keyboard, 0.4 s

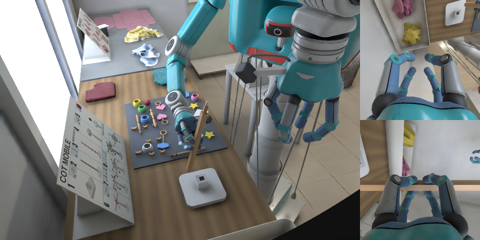R 16 567 592, 27 10 -96, -52 -82 -23, 20, tips 0 -17 122, 17 0 122, 0 17 122, -17 0 122. L 165 276 313, 0 100 0, -73 0 68, 30, tips 0 22 123, 22 0 123, 0 -22 123, -22 0 123. Base. Camera 771, -4 62 78, 100 6 0

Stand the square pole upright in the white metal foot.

R> d16 s14 k2 e2 l10 x15 index 1 -1 2 ring -1 -1 0
